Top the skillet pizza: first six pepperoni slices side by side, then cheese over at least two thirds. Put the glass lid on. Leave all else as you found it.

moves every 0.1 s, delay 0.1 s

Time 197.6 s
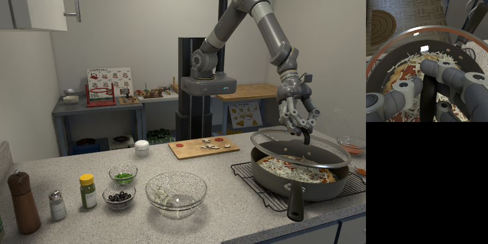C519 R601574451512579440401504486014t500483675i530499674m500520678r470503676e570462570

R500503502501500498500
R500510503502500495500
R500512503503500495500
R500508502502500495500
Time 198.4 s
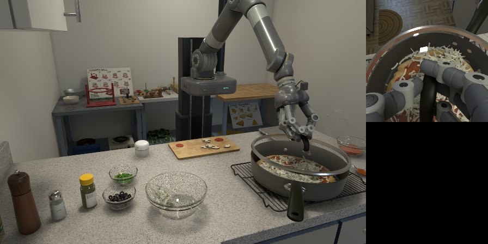C519 R601580452518580442402513486014t500483675i530499674m500520678r470503676e564463565

hold
hold
hold
hold
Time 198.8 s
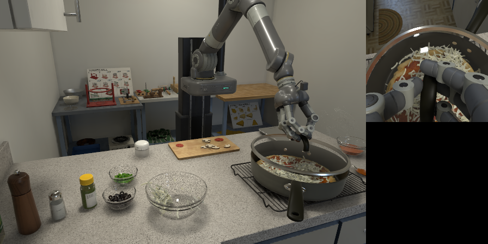C519 R601580452518580443402513486014t500483675i530499674m500520678r470503676e564463565

hold
hold
hold
hold
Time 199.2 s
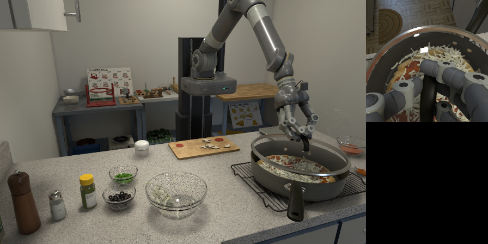C519 R601580452518580443402513486014t500483675i530499674m500520678r470503676e564463565

hold
hold
hold
hold
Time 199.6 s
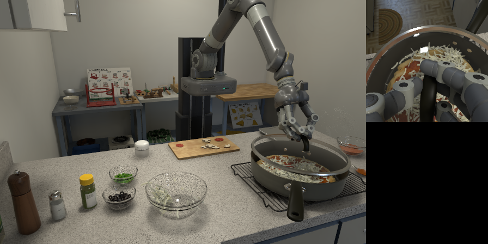C519 R601580452518580443402513486014t500483675i530499674m500520678r470503676e564463565

Rt500513495m500481492r500497499
hold
hold
hold
